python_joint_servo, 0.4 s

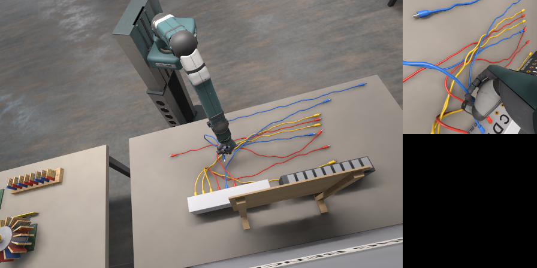R joints 48 61 90 15 -88, 411 -435 906, -33 -53 -78, 71 41 -58, 0, tips 18 35 107, 19 51 108, 7 45 62. Torso joints 817. Base. Camera 614 -801 2004, -28 37 -89, 94 27 -18
arm.servo_j([0.833, 1.070, 1.567, 0.267, -1.532])
arm.gripper.move(0.000)
arm.move_thumb(0.018, 0.035, 0.107)
arm.move_index(0.019, 0.051, 0.108)
arm.move_middle(0.007, 0.045, 0.062)
torso.move(0.817)
base.move(0.000, 0.000, 0.000)

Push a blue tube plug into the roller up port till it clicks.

arm.servo_j([0.830, 1.076, 1.558, 0.271, -1.529])
arm.move_thumb(0.018, 0.044, 0.103)
arm.move_index(0.020, 0.044, 0.104)
arm.move_middle(0.006, 0.045, 0.062)
base.move(0.004, 0.000, 0.000)
